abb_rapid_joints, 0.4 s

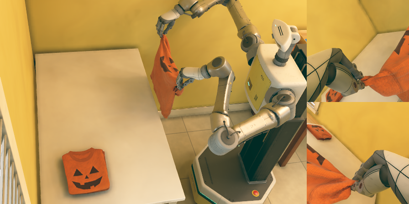R joints 37 100 -20 129 84 -50 32, 573 -369 1107, 21 8 -98, 91 36 22, 0, tips 17 44 135, 23 60 136, 7 56 137, -11 51 132. L joints 77 46 -48 140 53 -101 79, 539 33 1106, 21 -7 -98, -92 31 -22, 0, tips 17 -43 134, 26 -54 136, 6 -46 133, -11 -52 132. Torso joints 645. Base. Camera 1007 1299 2365, -18 -67 -72, -98 14 12
T_ROB_R: MoveAbsJ [37.2,99.6,-20.4,128.8,84.3,-50.2,32.0], vmax, fine, tool0;
T_ROB_R: g_MoveTo 0.0;
T_ROB_R: Set_thumb [17.4,44.1,134.5];
T_ROB_R: Set_index [22.8,60.0,135.6];
T_ROB_R: Set_middle [7.5,55.6,137.2];
T_ROB_R: Set_ring [-11.1,50.9,131.6];
T_ROB_L: MoveAbsJ [76.6,45.8,-48.3,139.8,52.8,-100.6,78.9], vmax, fine, tool0;
T_ROB_L: g_MoveTo 0.0;
T_ROB_L: Set_thumb [17.4,-43.5,134.0];
T_ROB_L: Set_index [26.0,-54.5,135.9];
T_ROB_L: Set_middle [5.7,-46.1,132.6];
T_ROB_L: Set_ring [-10.9,-51.5,131.6];
Set_torso [645.1];
Set_base [0.0,0.0,0.0];

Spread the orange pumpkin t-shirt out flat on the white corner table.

T_ROB_R: MoveAbsJ [33.0,97.8,-25.4,130.1,76.5,-47.2,34.5], vmax, fine, tool0;
T_ROB_R: Set_thumb [22.4,81.9,114.4];
T_ROB_R: Set_index [21.2,38.6,125.6];
T_ROB_R: Set_middle [5.0,40.2,128.4];
T_ROB_R: Set_ring [-11.1,50.8,131.6];
T_ROB_L: MoveAbsJ [71.1,44.0,-54.0,140.1,45.9,-99.5,79.8], vmax, fine, tool0;
T_ROB_L: Set_thumb [21.6,-80.1,114.6];
T_ROB_L: Set_index [19.0,-31.3,124.2];
T_ROB_L: Set_middle [5.7,-40.5,128.7];
T_ROB_L: Set_ring [-10.9,-52.1,131.2];
Set_base [0.2,0.1,0.0];
